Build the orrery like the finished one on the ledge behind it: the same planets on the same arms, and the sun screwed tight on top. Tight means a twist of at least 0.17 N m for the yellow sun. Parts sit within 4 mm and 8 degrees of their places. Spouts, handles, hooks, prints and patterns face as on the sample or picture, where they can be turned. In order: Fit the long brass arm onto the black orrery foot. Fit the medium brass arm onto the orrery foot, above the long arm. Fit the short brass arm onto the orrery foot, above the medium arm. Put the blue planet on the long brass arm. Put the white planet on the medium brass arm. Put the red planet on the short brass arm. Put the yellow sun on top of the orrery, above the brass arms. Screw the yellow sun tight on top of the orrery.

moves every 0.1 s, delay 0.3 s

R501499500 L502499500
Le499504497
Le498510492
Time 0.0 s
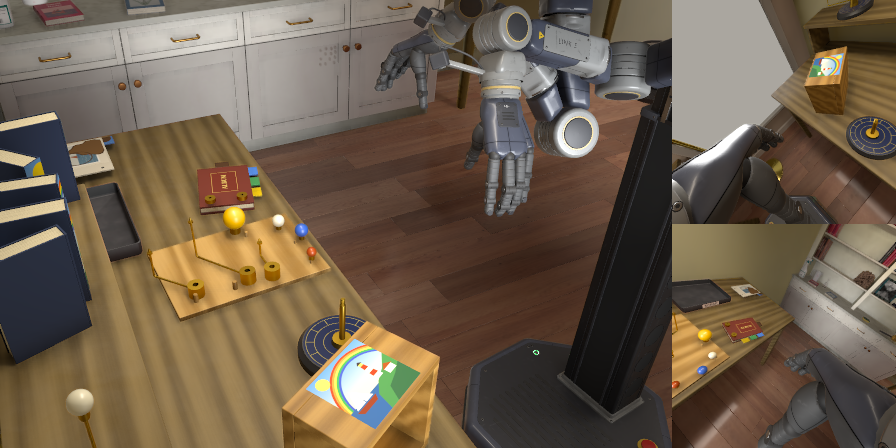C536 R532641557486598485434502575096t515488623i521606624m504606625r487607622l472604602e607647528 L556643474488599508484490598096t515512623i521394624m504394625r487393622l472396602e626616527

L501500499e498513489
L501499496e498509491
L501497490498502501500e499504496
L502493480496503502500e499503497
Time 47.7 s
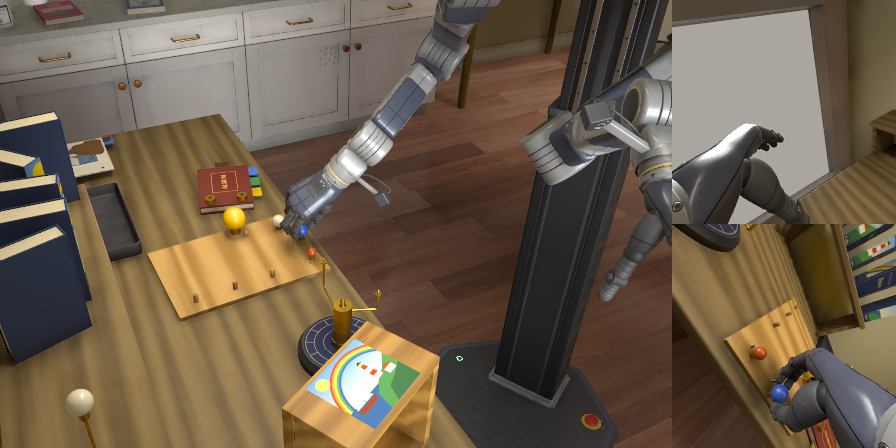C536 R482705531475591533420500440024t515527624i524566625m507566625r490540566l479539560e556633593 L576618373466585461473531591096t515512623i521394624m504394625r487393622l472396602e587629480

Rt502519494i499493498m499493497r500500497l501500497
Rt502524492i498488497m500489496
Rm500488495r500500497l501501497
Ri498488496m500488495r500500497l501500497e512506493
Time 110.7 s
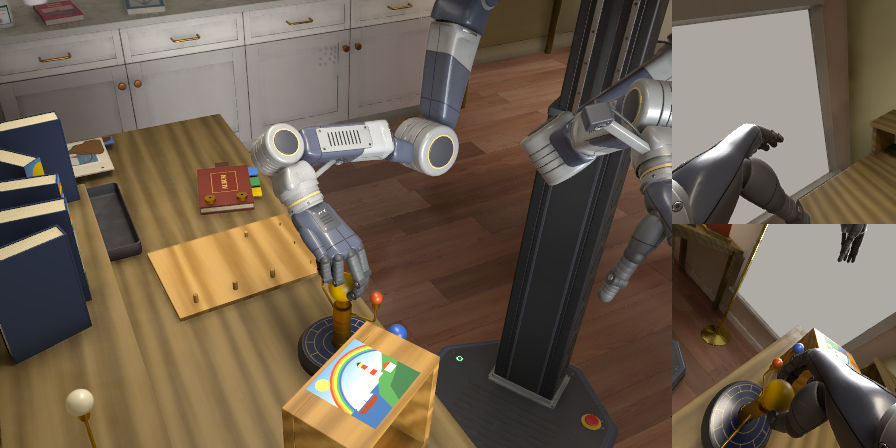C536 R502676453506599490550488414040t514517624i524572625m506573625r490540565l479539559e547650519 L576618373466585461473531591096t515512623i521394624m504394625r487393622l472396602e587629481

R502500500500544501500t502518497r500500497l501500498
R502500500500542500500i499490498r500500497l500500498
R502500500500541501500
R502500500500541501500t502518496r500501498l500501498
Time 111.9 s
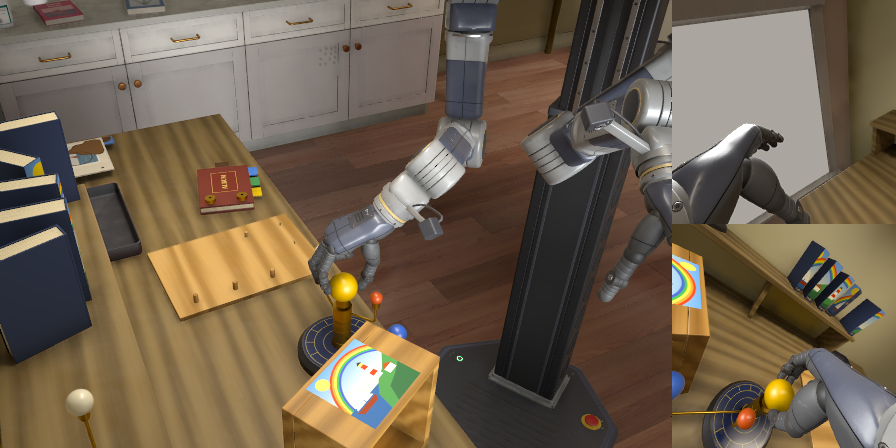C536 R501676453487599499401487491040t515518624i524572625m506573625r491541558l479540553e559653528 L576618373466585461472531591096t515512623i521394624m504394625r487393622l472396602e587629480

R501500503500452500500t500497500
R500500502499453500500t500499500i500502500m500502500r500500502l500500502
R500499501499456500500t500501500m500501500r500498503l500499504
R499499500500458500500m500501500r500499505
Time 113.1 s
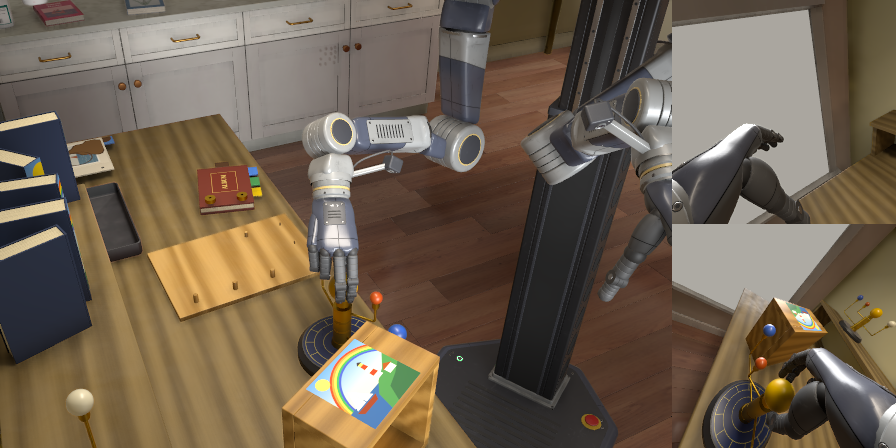C536 R502676453503599488526487404050t515514624i523579625m506579625r491539565l478539559e548650520 L576618373466585461472531591096t515512623i521394624m504394625r487393622l472396602e587629480

R500499501501469500500t499500500i500496500m500495500
R501499501501485501500i500496500m500495500
Ri500496500m500496500
Ri500496500m499500500
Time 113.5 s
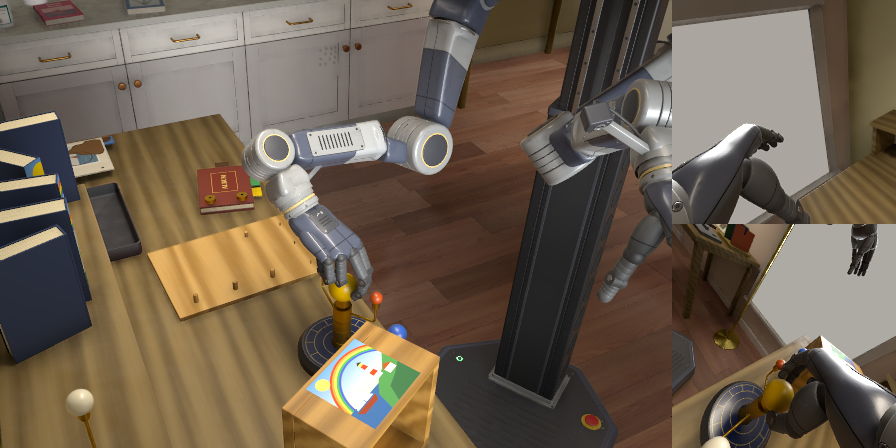C536 R501676453511599492581487442046t516515625i523576625m506575625r490540566l478539560e535643509 L576618373466585461472531591096t515512623i521394624m504394625r487393622l472396602e587629480

Rt500503500i501500500m500499500
Rt501509499i500498500m500496499r500500499l501500499
Rt501516498i499495499m500493498r500500497l501500497
R501499501500507500500t501519496i499492498m500491497
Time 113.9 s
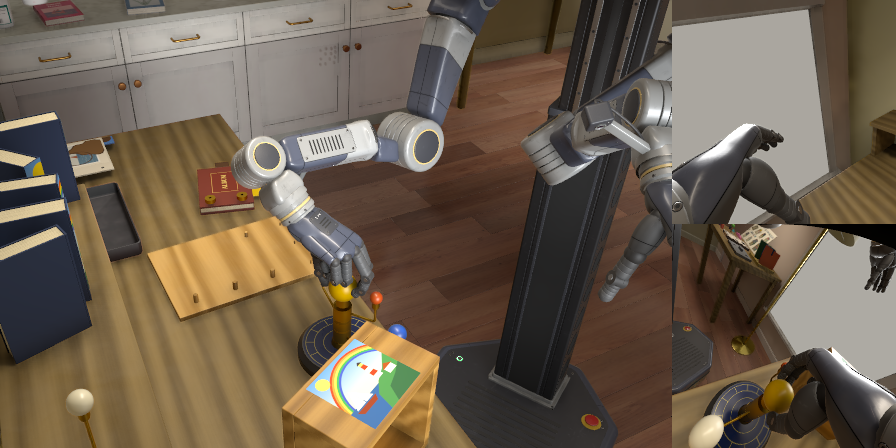C536 R502676453511599494588487454043t515514625i523572625m506572625r490540566l478539560e531641507 L576618373466585461472531591096t515512623i521394624m504394625r487393622l472396602e587629481

R502499501500520500500t501517497i499492498r500500497l501500497
R502500501500535500500t501518497i499490498m500488497r500500497l501501497
R502500501500548500500m500489497
R503500501500555500500r500500497l500500498
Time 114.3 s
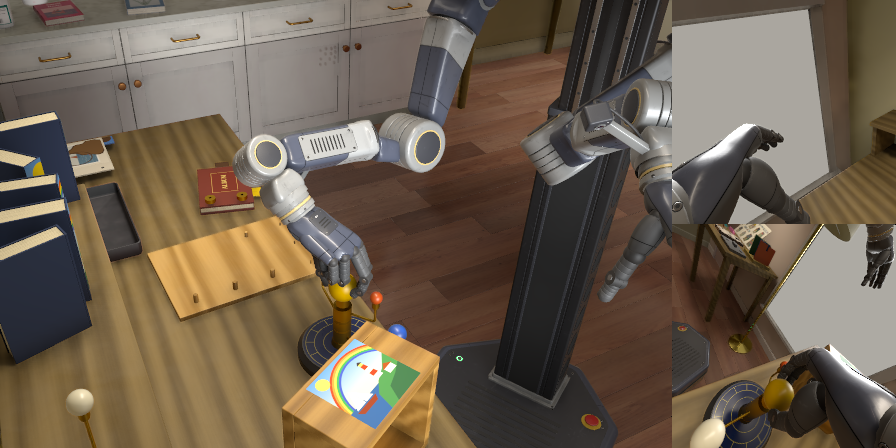C536 R501676453510599493580488442038t515518624i523572625m506572625r491540563l479539557e535643509 L576618373466585461473531591096t515512623i521394624m504394625r487393622l472396602e587629481

R502501501500558500500t502519496l500500498
R502501501500555500500r499501497l500500498
R502500501500548501500
R502500501500543501500
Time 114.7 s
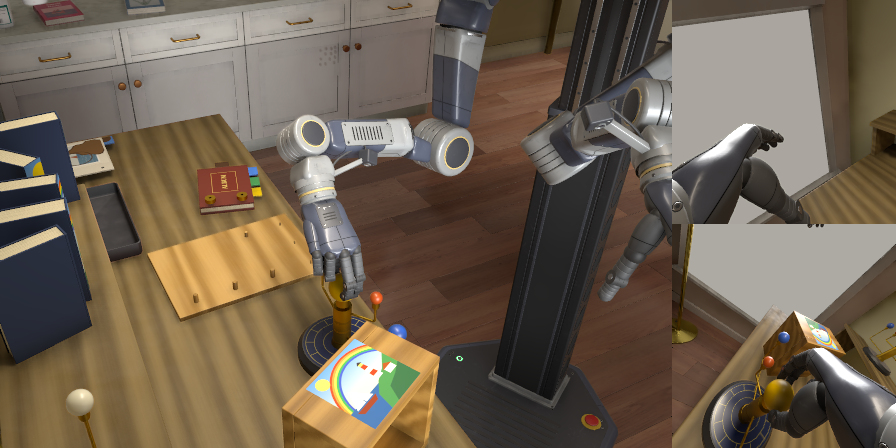C536 R502676453503599489526488404038t514518624i523571625m506571625r491540560l479540554e548650520 L576618373466585461473531591096t515512623i521394624m504394625r487393622l472396602e587629481

R503501500499541500500r500501499l500501499
R503500500499541500500
R503500500500541501500
R502500499501544501500r500501499l500501499
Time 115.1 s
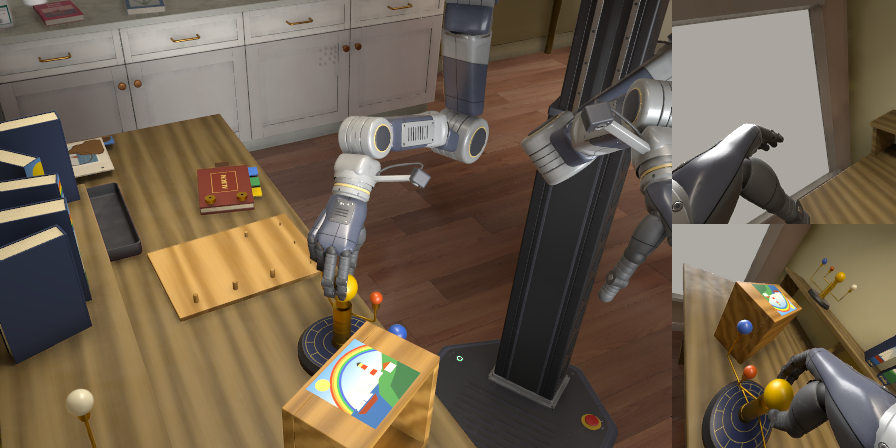C536 R501676453494599490450488414038t515518624i523572625m506571625r490541557l479540552e560654540 L576618373466585461472531591096t515512623i521394624m504394625r487393622l472396602e587629480

R502500499501548500500
R502500499500547501500t501509499i500495500m500495499
R502499499500541501500t499500500i500500501m500500501r500499501l500499501e505494458
Rt500499500i500502500m500502500
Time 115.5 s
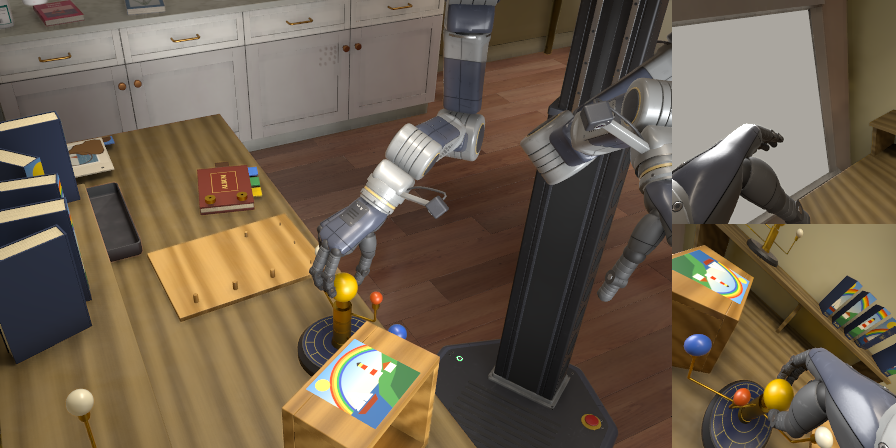C536 R501676453490599495412488455038t515518624i523572625m506571625r490542556l478541551e559654539 L576618373466585461472531591096t515512623i521394624m504394625r487393622l472396602e587629480

R502500500501492500500t500498500i500503500m500503500
R501500501501469500500t501497500i500504499m500503499
R501500502500456500500t501496500i500505500m500506500r500500502l501500502
R500500502500452500500t501498500m500506500r500500504
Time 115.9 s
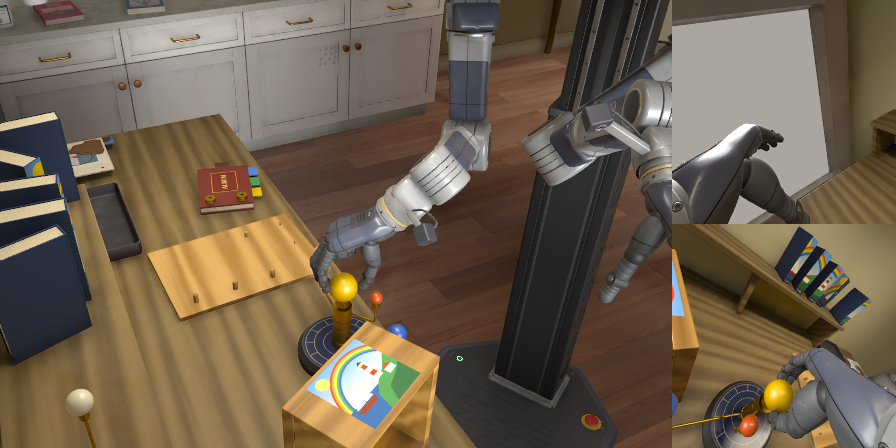C536 R502676453488599499401488496042t513516624i524573626m506573626r490541557l478541552e560652525 L576618373466585461473531591096t515512623i521394624m504394625r487393622l472396602e587629480

R500499501500454500500t501500500r500499503l501499505
R500499500499458500500m500501500r500499506l500499503
R500499500499459500500t500501500l500500503
R500500501500459500500r500501503l500500502
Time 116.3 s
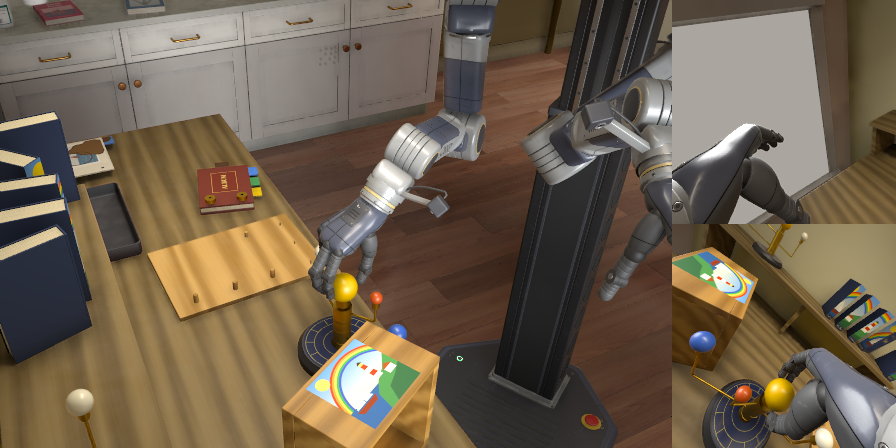C536 R502676453491599492429488431051t515513624i524579626m506580626r490541560l479540555e560654541 L576618374466585461473531591096t515512623i521394624m504394625r487393622l472396602e587629480

R500499501500458500500r500500502
R500499500500455500500l500500502
R500499500499449500500l500500501
R500499500499445500500
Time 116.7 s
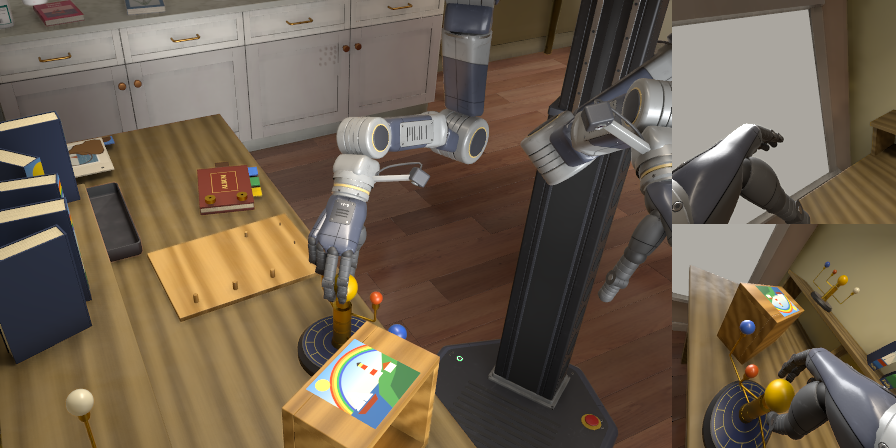C536 R502676453498599489482488402050t515514624i524579626m506580626r490540565l479540558e558654534 L576618373466585461472531591096t515512623i521394624m504394625r487393622l472396602e587629480

R500499499500443500500
R500498500500447500500t500505500i500495500m500494500
R500498501500456500500
R501499501501471500500t500501500i500494500m500494500
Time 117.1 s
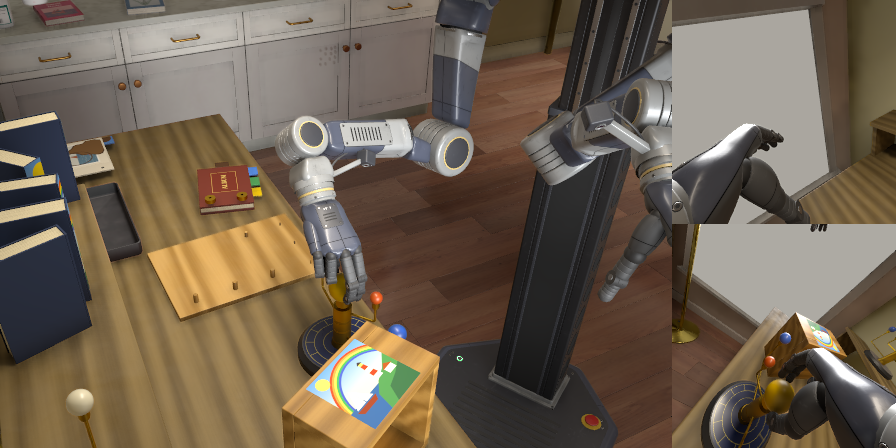C536 R502676453506599489549487414050t515514624i524579626m506580626r490540566l478540559e548650519 L576618373466585461472531591096t515512623i521394624m504394625r487393622l472396602e587629480

R501499501500487500500t499499500i500495500m500494500
Rt500505499i500497499m500498499
Rt500513498i499495499m500496498r500500498l501500498
Rt501520496i499492498m500493497r500500497
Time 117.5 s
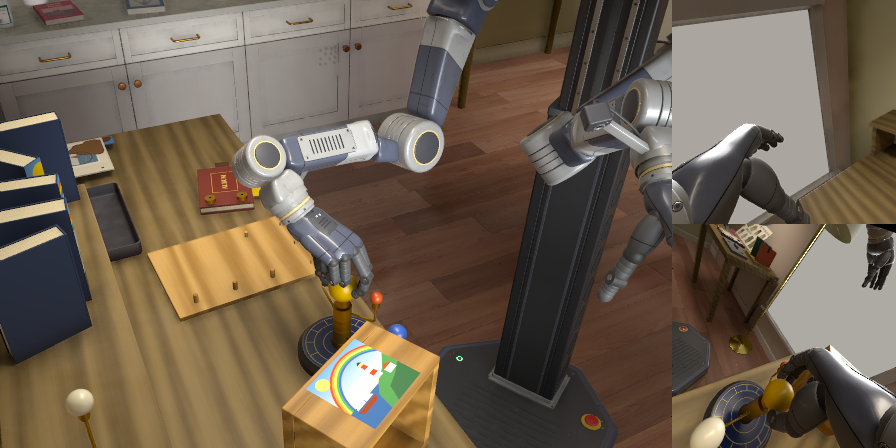C536 R501676453511599494587487453042t516516625i524573626m506574626r490540566l478540559e532641508 L576618373466585461473531591096t515512623i521394624m504394625r487393622l472396602e587629480

Rm500492497l501500497
R501499500500502500500t501519497i499489498m500490497r500500497
R502501500500509500500t501518497r500500497l500500498
R502503500500517500500r500500497l500500498e515509506
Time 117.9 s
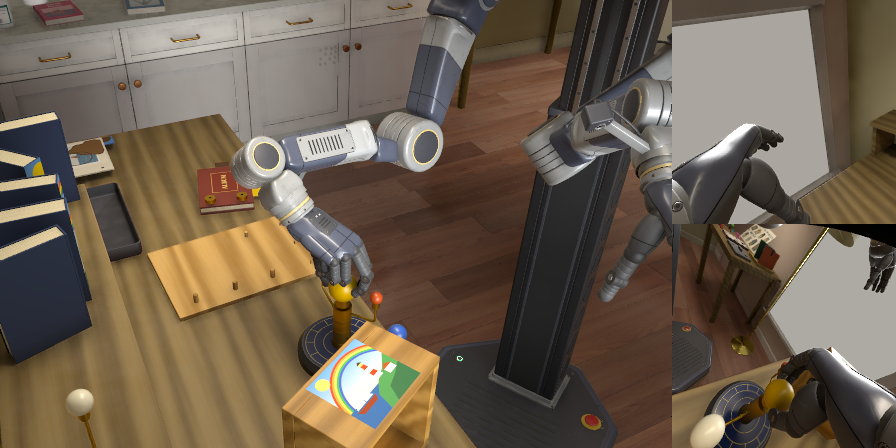C536 R501676453511599494588487453038t515519624i524572625m506573625r491540564l479540557e531641508 L576618373466585461473531591096t515512623i521394624m504394625r487393622l472396602e587629480

R502504501500526500500r500500497l500500498
R502505501500532500500
R502505500501534500500i499491498r499501497l500501498
R501504500501534500500
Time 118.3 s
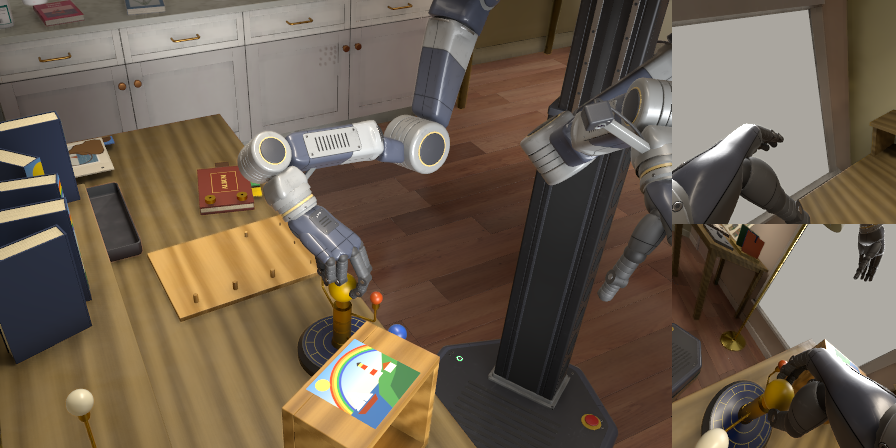C536 R502676453509599491574487434038t515519624i524571625m507572625r491539560l479540554e537645511 L576618373466585461472531591096t515512623i521394624m504394625r487393622l472396602e587629480

R501504501500535500500
R502504501500535500500t502519496m499491498r500501499l500501499
R502505501500535500500
R501505500500534500500
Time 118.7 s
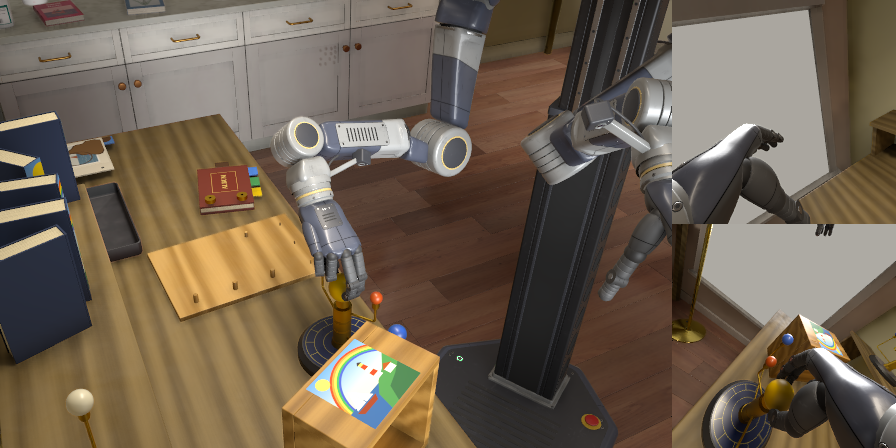C536 R501676453504599489538488408038t515518624i524571625m507572625r490540557l479541552e546649518 L576618373466585461472531591096t515512623i521394624m504394625r487393622l472396602e587629480

R501504500500529500500r500502499
R501504500499522500500
R501504500499513500500
hold
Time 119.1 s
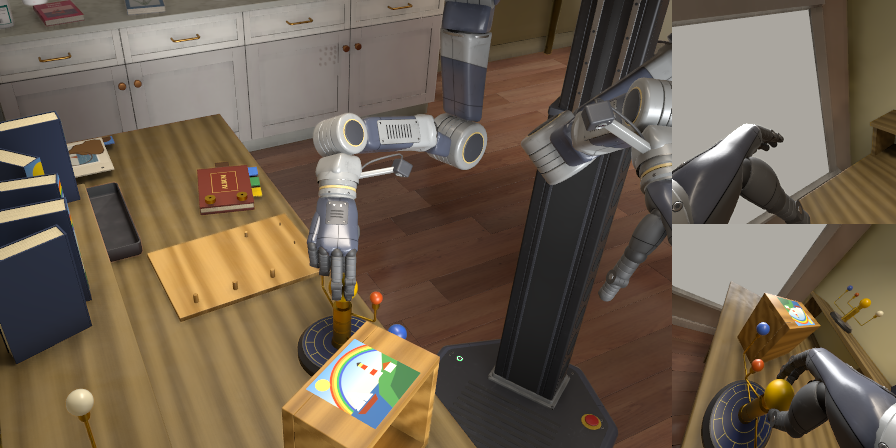C536 R502676453498599488489488401038t515518624i524571625m506572625r490541557l478542551e556653531 L576618373466585460472531591096t515512623i521394624m504394625r487393622l472396602e587629480

hold
hold
R501504500500508500500
R501504500501518499500
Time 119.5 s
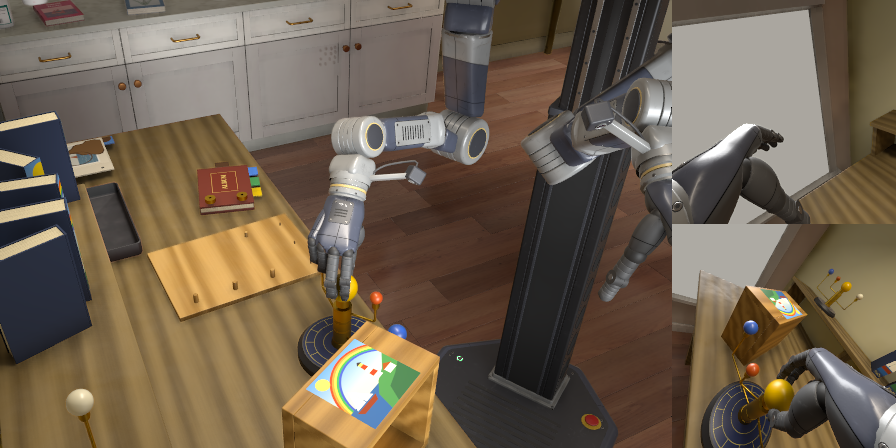C536 R502676453496599487473487405038t515518624i524571625m506572625r490543556l478542551e559654537 L576618373466585461472531591096t515512623i521394624m504394625r487393622l472396602e587629480

R502505501501526499500
R502505501500532500500
R502505500500534500500
R502505500501535500500
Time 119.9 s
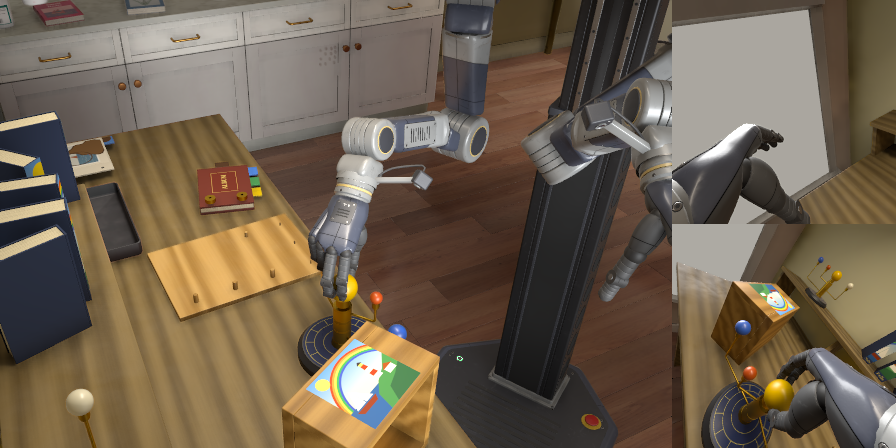C536 R502676453494599489452488413038t515518624i524571625m506572625r490543556l478542551e560654540 L576618373466585461472531591096t515512623i521394624m504394625r487393622l472396602e587629480

R502504500501535500500
R501504500500533500500
R501504500500525500500
R501503500500517500500
